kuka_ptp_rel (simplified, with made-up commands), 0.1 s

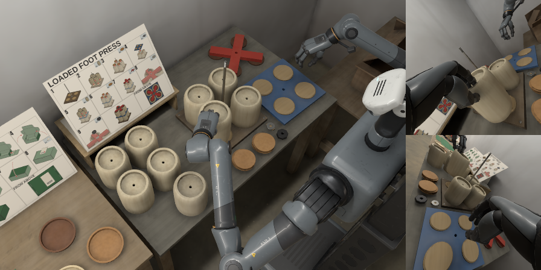R joints -12 68 22 123 101 -68 -32, 468 -341 202, 10 13 -99, 61 78 17, 22, tips 17 27 124, 25 67 125, 6 66 124, -13 41 66. L joints 7 56 0 132 84 -55 -16, 512 162 241, 25 -37 -89, -50 74 -45, 14, tips 16 -32 123, 25 -62 125, 6 -63 125, -13 -42 57. Torso joints 574. Base. Camera 0 740 1399, 37 -38 -84, -72 -70 0

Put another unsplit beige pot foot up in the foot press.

R: GRIP(22.3)
L: PTP_REL {A1 0.55, A2 -1.20, A3 -3.58, A4 -0.33, A5 -3.55, A6 1.55, A7 0.82}
L: GRIP(0.0)
